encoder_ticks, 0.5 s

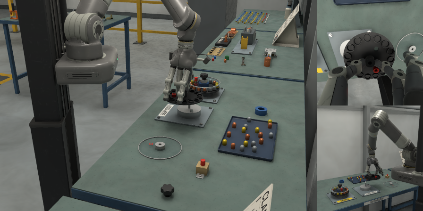R joints -64 46 -71 133 43 57 55, 435 6 144, -3 -5 -100, -48 -88 6, 20, tips 0 -23 175, 30 99 175, 0 20 177, -30 95 176. Torso joints 872. Base. Camera 316 -1314 666, 1 91 -41, 100 -2 0
1320,2569,1235,3560,2539,2701,2671,20,0,-23,175,30,99,175,0,20,177,-30,95,176,872,0,0,2048

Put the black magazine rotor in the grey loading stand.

1260,2647,1203,3486,2530,2827,2934,6,0,-5,168,30,99,175,0,-8,163,-30,95,176,873,0,0,2048
